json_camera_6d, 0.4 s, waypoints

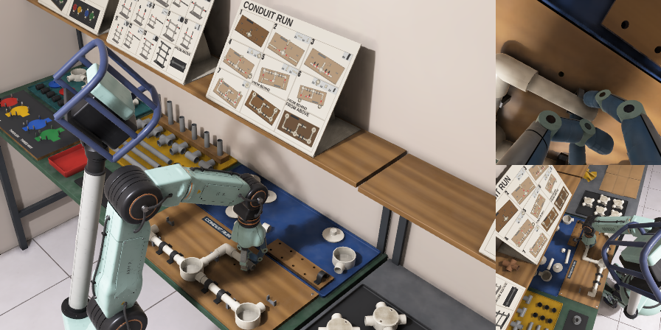R 1 271 1779, -1 81 59, 70 43 -57, 24, tips 0 26 108, 14 7 148, -16 7 149. Base. Camera 1294, 0 -81 -58
{"arm": {"position": [0.001, 0.271, 1.779], "rotation": [0.714, -0.406, 0.571, 0.700, 0.430, -0.570], "gripper": 0.024, "thumb": [0.000, 0.026, 0.108], "index": [0.014, 0.007, 0.148], "middle": [-0.016, 0.007, 0.149]}, "base": [0.000, 0.000, 0.000]}

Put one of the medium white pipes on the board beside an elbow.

{"arm": {"position": [0.001, 0.271, 1.779], "rotation": [0.714, -0.406, 0.571, 0.700, 0.430, -0.570], "gripper": 0.040, "thumb": [0.000, 0.026, 0.107], "index": [0.026, 0.015, 0.146], "middle": [-0.028, 0.015, 0.146]}, "base": [0.000, 0.000, 0.000]}
